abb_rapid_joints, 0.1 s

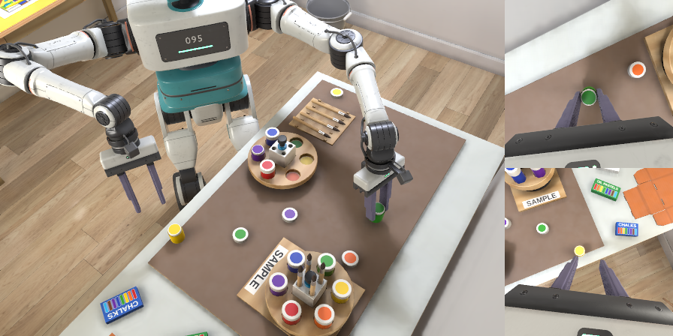R joints 121 42 -115 101 -83 69 -134, 547 -200 914, 33 5 -94, 17 -99 0, 52. L joints 95 31 -102 41 -86 78 -146, 666 374 820, 16 8 -98, 40 -92 0, 39. Torso joints 246. Base. Camera 1188 -24 1790, -61 9 -79, 22 97 -6
T_ROB_R: MoveAbsJ [120.6,42.4,-114.8,100.5,-83.0,69.2,-134.1], vmax, fine, tool0;
T_ROB_R: g_MoveTo 52.5;
T_ROB_L: MoveAbsJ [94.7,31.2,-102.1,41.3,-86.0,78.2,-146.2], vmax, fine, tool0;
T_ROB_L: g_MoveTo 38.6;
Set_torso [245.7];
Set_base [0.0,0.0,0.0];

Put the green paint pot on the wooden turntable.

T_ROB_R: MoveAbsJ [120.6,42.4,-114.8,100.6,-83.1,69.2,-134.1], vmax, fine, tool0;
T_ROB_L: MoveAbsJ [99.2,40.5,-105.0,59.1,-85.7,78.2,-139.9], vmax, fine, tool0;
T_ROB_L: g_MoveTo 28.9;
